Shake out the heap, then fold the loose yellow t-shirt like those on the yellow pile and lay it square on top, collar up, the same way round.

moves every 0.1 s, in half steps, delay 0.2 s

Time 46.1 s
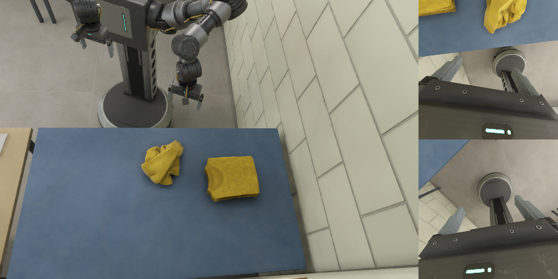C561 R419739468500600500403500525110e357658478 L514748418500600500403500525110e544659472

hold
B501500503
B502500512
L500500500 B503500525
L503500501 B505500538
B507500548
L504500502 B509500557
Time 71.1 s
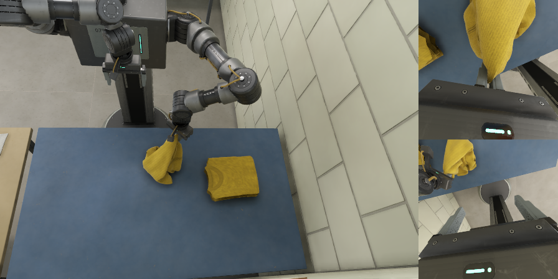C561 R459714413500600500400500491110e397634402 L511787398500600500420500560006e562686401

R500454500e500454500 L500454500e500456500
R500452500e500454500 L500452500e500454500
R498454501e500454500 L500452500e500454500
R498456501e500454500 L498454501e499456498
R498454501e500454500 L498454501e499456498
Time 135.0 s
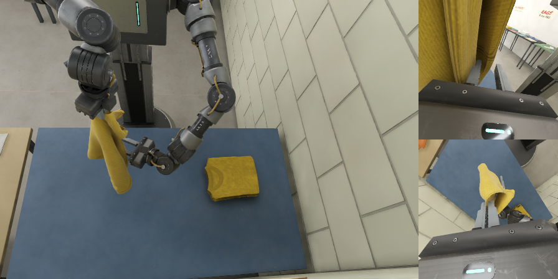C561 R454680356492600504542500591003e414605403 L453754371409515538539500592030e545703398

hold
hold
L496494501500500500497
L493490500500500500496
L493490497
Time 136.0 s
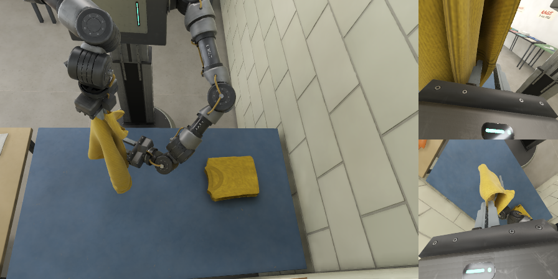C561 R454680356492600504542500591003e414605403 L451752371409515538539500592026e545702398

hold
hold
hold
hold
hold
L500500500500500500491
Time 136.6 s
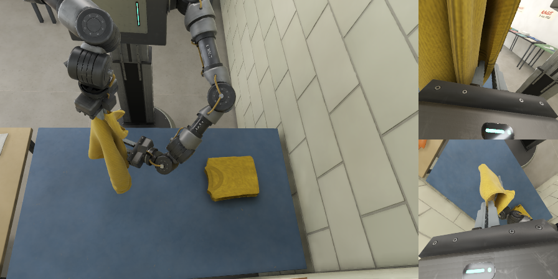C561 R454680356492600504542500591003e414605403 L451752371409515538539500592017e545702398

hold
L498500501500500500503
hold
L501498502500500500495
hold
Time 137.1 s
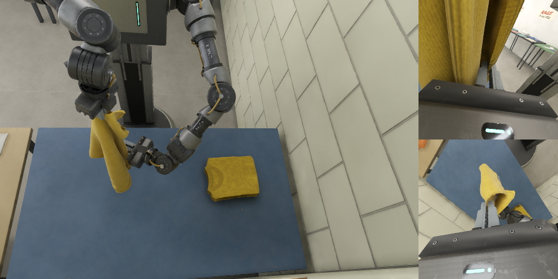C561 R454680356492600504542500591003e414605403 L451752371409515538539500592006e545702398

L500500500500500500495
hold
hold
hold
hold
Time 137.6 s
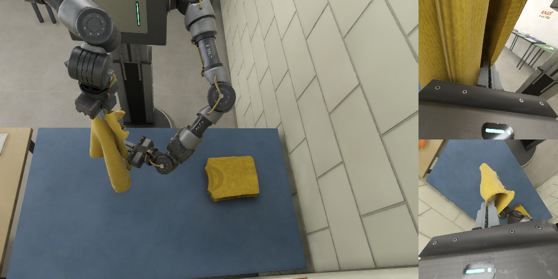C561 R454680356492600504542500591003e414605403 L451752371409515538539500592003e545702398

hold
hold
hold
hold
hold
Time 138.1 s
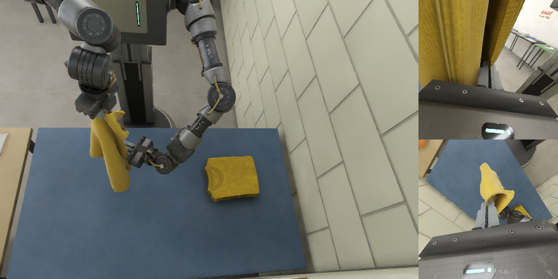C561 R454680356492600504542500591003e414605403 L451752371409515538539500592003e545702398

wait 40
R496500501500516500500 L506492501499500498500
R492500503500532500500 L514488503497498495500
R491502504500538500500 L518486502497496492500
R489504505501538502500 L518490502496496491500
R488504503501538502500 L521490503496496491500
R486504505500540500500 L524490503495496489500e529466504
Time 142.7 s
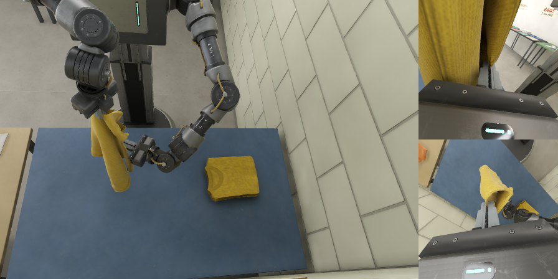C561 R453680356493600505557500582003e412606401 L454750371409518537537500593003e548699399

R485504506500540500500e476496490 L524490503497496488500e529462504
R483504504501538502500e478494496 L523488501495494486500
R482504505501538502500e479496495 L524488503495494486500
R483504507501538502500e473498492 L527486504494494485500
R483506507502538499500e470496491 L527486504496494483500
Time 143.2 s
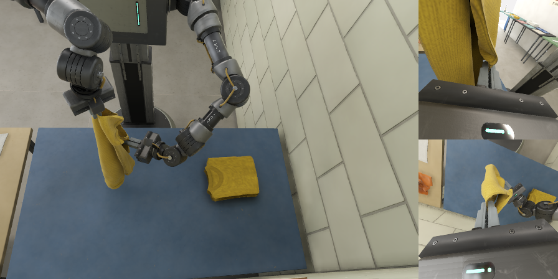C561 R450681357494600507579500561003e407606399 L459748371409527533534500594003e556691400

R482506505502538499500 L526484502496494483500
R479506505500538500500 L527482504496494483500
R479506505501538502500 L526480502495494482500
R480506506501538502500e467498494 L526478502495492482500
R478506507503538501500e462498494 L527478504495492482500
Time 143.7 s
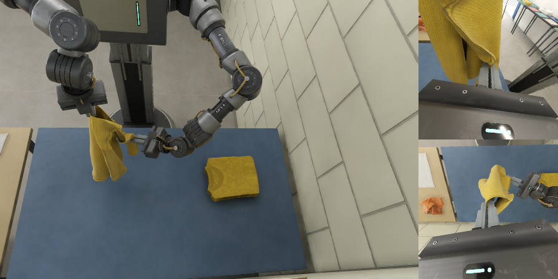C561 R445683359497599510596500528003e399606396 L466744372413542526528500596003e563682402

R478506507502538499500 L527476504495492482500
R478506507502538499500 L524474503495494479500
R477506506502540499500e460504491 L523472501495492479500
R475506505503538501500e462498497 L521472503496492481500
R476506507503538501500e461502495 L519470504498492479500
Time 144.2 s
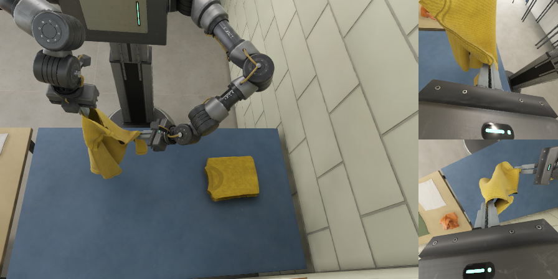C561 R440685360501599512600500494003e389607393 L473738373420557518522500598003e569671405

R480506509500538500500e458508492 L519466504498492479500
R478508507500538500500 L518466502497492478500
R476506507502538499500 L517464500497492478500
R476508507502540499500 L513464501498494479500
R477508506502538499500 L511464502498494479500
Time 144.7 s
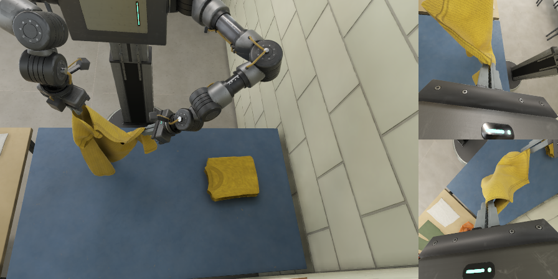C561 R434687362505599512592500461003e379609392 L478730373430571510514500599003e571659407

R477506506502538499500e461504500 L511462502498492479500
R477506506502538499500e464496508 L512462504498492479500
R478506507502538499500e463500506 L511462502499492481500
R478506507502538499500 L508460502501492480500
R480506506502540499500 L506460501501492480500
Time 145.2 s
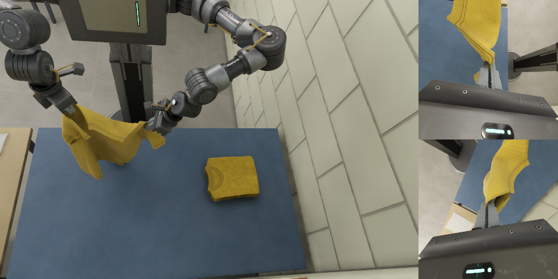C561 R428689363510599511574500432003e368611391 L481721373444583504508501600003e569646408

R479506505502540499500 L503460501499494481500
R479506505500538500500 L503462501499494481500
R482506505500538500500 L503462501500494483500e467446501
R483506507502538499500 L501462502500494483500e467448501
R485504506501538497500 L501462502500494483500e467454501
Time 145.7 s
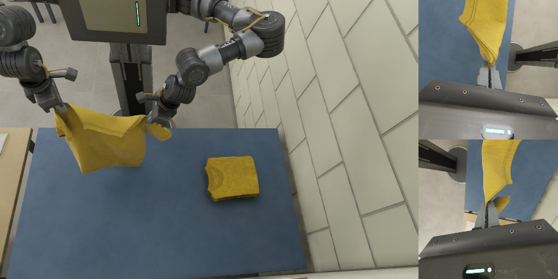C561 R423690365514599507546500411003e358614391 L483711373458591500501500600003e563634408

R483504504500538500500 L500464500501494484500e468458503
R483506504500536500500 L500466500500494486500
R483506504500526500500 L500468500501494487500
R486504505 L501468502501494487500
R488502503500504500500 L501470502501496487500
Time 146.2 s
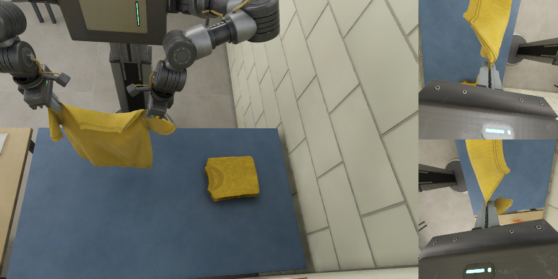C561 R419692366516599503518500402003e351617392 L483703373470595499497500600003e555622409

R488504503 L501474502502496489500
R491504504 L500476500502496492500
R492502503501500497500 L500480500500496493500
R496500501 L503488501
R498500501500500500500
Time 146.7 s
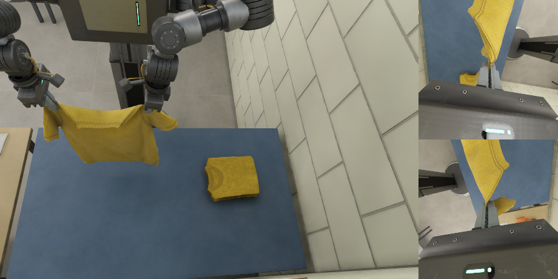C561 R415693367517599501509500400003e347618393 L483695374481598499492500600003e548615410

hold
hold
L500500500
hold
hold
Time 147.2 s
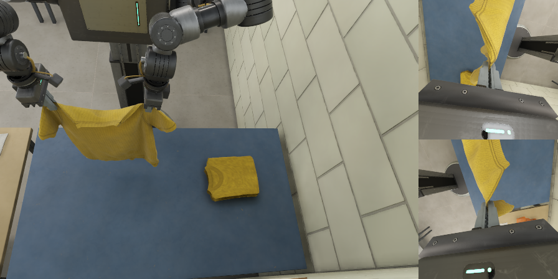C561 R415693367517598501509500400003e346618393 L484693374483598498491500600003e547613410

hold
hold
hold
hold
hold
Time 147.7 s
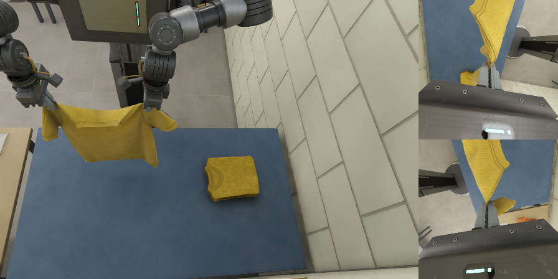C561 R415693367517598501509500400003e346618393 L483693374483598498491500600003e547613410

L498498501
hold
hold
L500500500
hold
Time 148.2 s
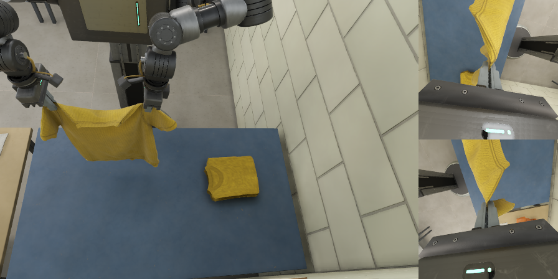C561 R415693367517598501509500400003e346618393 L483693374483598498491500600003e547613410

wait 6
R496500501501500494500 L504500502499500506500
R493498500501500487500 L508498502498500511500
R490494500501500484500 L510494500499500513500
R492486498501500484500 L508486502500500514500
R493472500501500487500e471498518 L506472501499500513500
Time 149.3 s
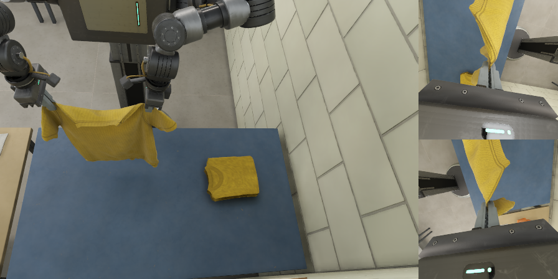C561 R414693367521598502509500400003e343620393 L484693374479598498491501600003e550615411

R495454496500500490500e485482520 L505452497498500511500
R501412473e514458520 L506412474
R505384451e544440518 L506386452
R507414461e542452512 L503414459
R502480489e512486504 L499478488
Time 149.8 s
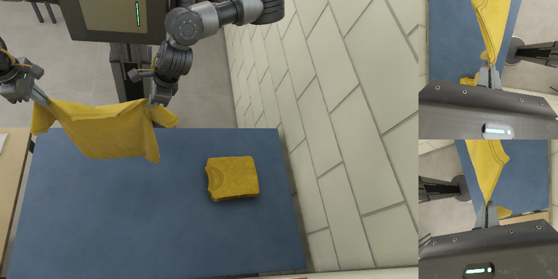C561 R412686366530595503509500400003e338618398 L486686373470595497491500600003e556613415

R495584535e462546487 L496582537
R491660576e433590476 L493662578e565580478
R490646574e445582480 L492646573e552574481
R495568539e474538491 L496566537e523534491
R502454482e512476507 L503452479e490476510
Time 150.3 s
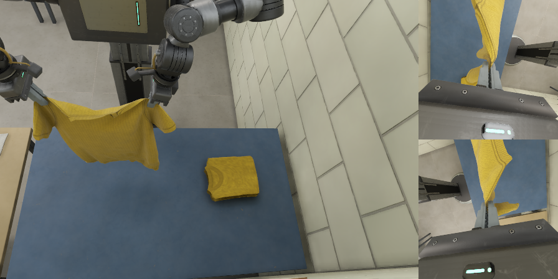C561 R413688367530595502509500400003e337620397 L486688374470595497491500600003e557616414

R508354429e553414524 L508352429e453426523
R510336423e570396535 L509336424e436418524
R507402457e547434526 L503404459
R499522513e491512497 L499524513
R493634561e441578475 L495632559
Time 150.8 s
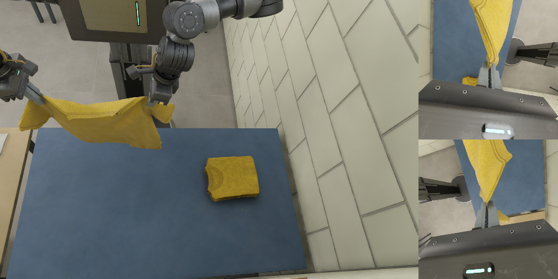C561 R413679363531595502509500400003e342612399 L486678369470595497491501600003e552609417

R488672578e434598470 L493670578
R492614552e460564481 L494612552
R496542519e485524493 L499542520
R497506507 L503508508
L503502505
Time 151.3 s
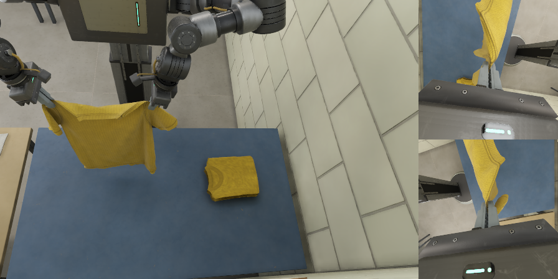C561 R412697371531595502509500400003e334624396 L485697378470595497491500600003e560620413

hold
hold
hold
hold
L501498502
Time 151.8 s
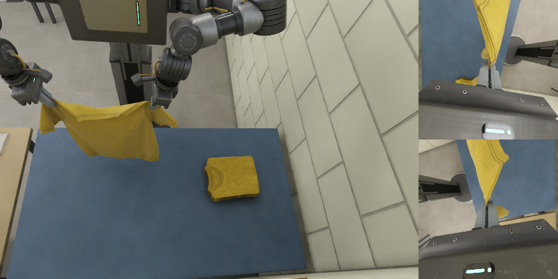C561 R412698372531595502509500400003e333625396 L486698379470595497491501600003e560621413

L502498503
L504498502
hold
hold
hold
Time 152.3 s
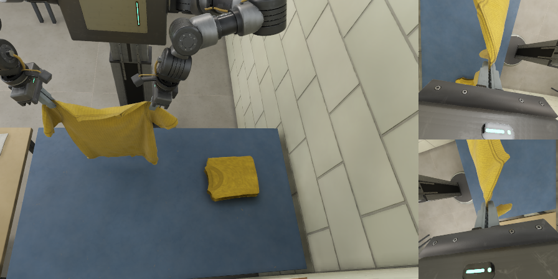C561 R412698372531595502509500400003e333625396 L486698379470595497491500600003e560621413

hold
hold
hold
hold
hold
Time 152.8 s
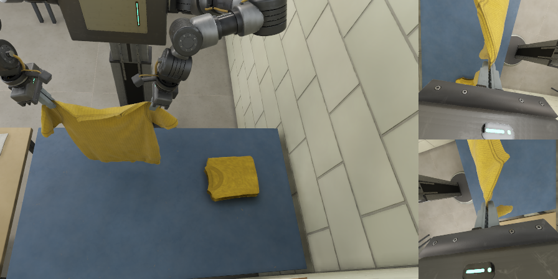C561 R412698372531595502509500400003e333625396 L486698379470595497491500600003e560621413

hold
hold
hold
hold
hold
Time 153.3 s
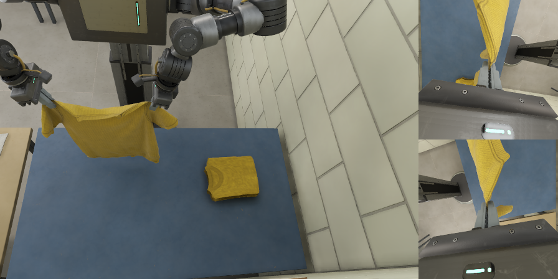C561 R412698372531595502509500400003e333625396 L486698379470595497491500600003e560621413

hold
hold
hold
hold
hold
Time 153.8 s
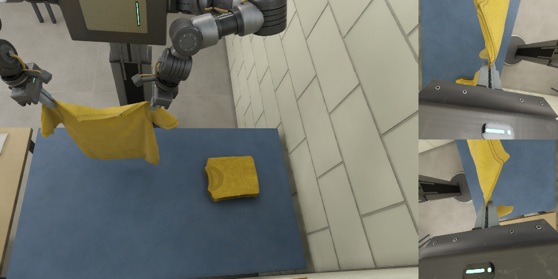C561 R412698372531595502509500400003e333625396 L486698379470595497491500600003e560621413

hold
hold
hold
hold
hold
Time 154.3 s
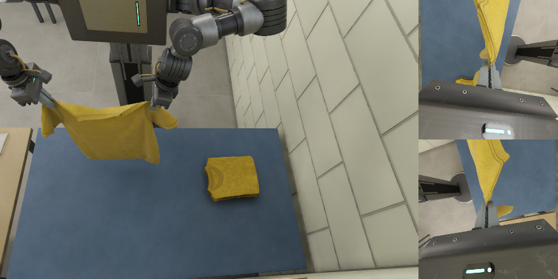C561 R412698372531595502509500400003e333625396 L486698379470595497491500600003e560621413

hold
hold
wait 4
R497500524513500501500 L497500524511500502500
R496500547524500503500 L496500547524500503500
R493500558528500502500 L495500559529500504500
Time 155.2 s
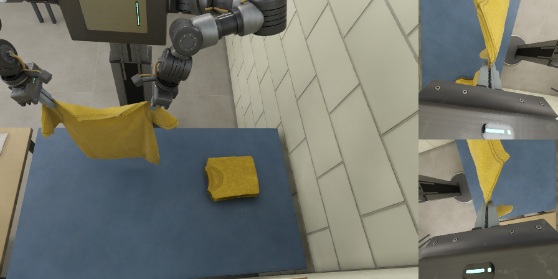C561 R412698372531595503509500400003e333625396 L486698379470595497491500600003e560621413

R493498558528500502500 L495498557529500504500
R493498558528500502500 L495498557528500502500e504506499
R495500557528500502500 L495500557528500502500e504506499
R494500555528500502500 L495500557527500504500
R493500553527500504500 L494500555527500504500
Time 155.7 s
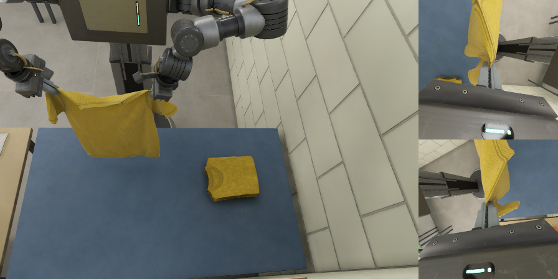C561 R410698386529592526508524403003e332627396 L485698393468592520491476597003e562623413

R493498553524500503500e493508500 L496498554526500502500
R494498552523498501500e491508501 L496498554523500501500
R493500553523500501500 L496498554521500503500
R493502553521500503500 L494500552521500503500
R494500552521500503500 L493500551521500503500
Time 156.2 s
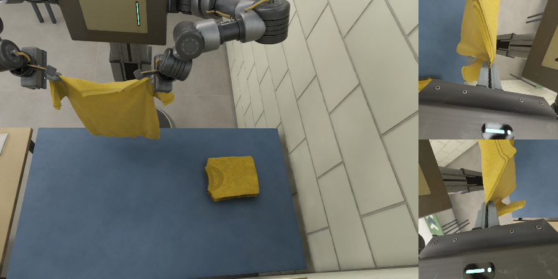C561 R409698400527585545508545411003e330629395 L484698407466585540492455589003e564627412

R496500551520500501500 L494502552521500503500
R495502549520500501500 L496502551519500504500
R493502551518500502500 L496504551518500502500
R493502551518500502500 L496502551518500502500e510520500
R493504551518500502500 L495504549518500502500
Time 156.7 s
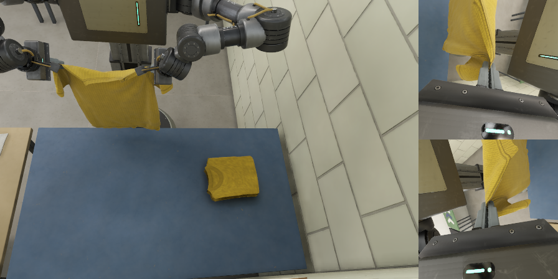C561 R408698413526576560507560420003e327635395 L483698420464576554493440580003e567633411

R495504549516500501500e491518501 L495504549517500503500
R496504547516500501500e491516501 L494504548516500501500
R496504547516500501500 L496504547514500503500
R494506545513500501500 L496504544513500501500
R496504529507500500500 L499504530508500502500
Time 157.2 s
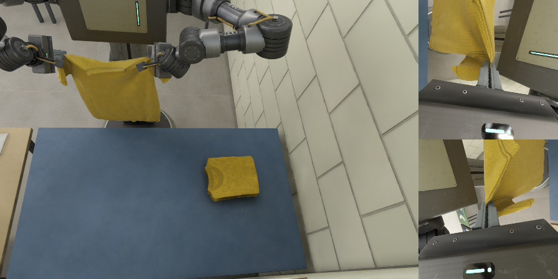C561 R406699425525568569506570429003e324640395 L482699432463568563493430571003e570639411

hold
hold
hold
hold
hold
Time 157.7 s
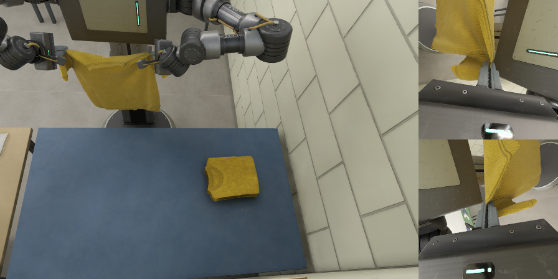C561 R406700431525564573506574433003e323643395 L481700438463564567494426567003e571642411

hold
hold
hold
hold
hold
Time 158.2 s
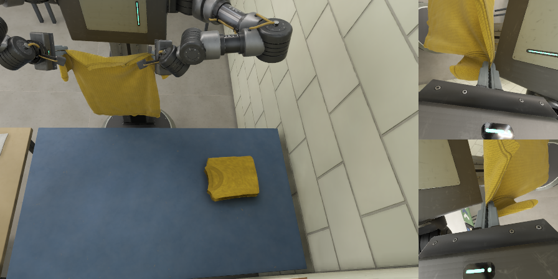C561 R406700431525564573506574433003e323643395 L481700438463564567494426567003e571642411

hold
hold
hold
hold
hold
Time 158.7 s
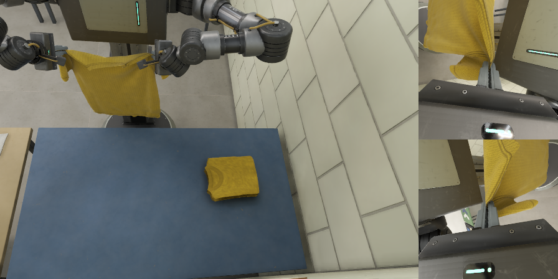C561 R406700431525564573506574433003e323643395 L481700438463564567494426567003e571642411

hold
hold
hold
hold
hold
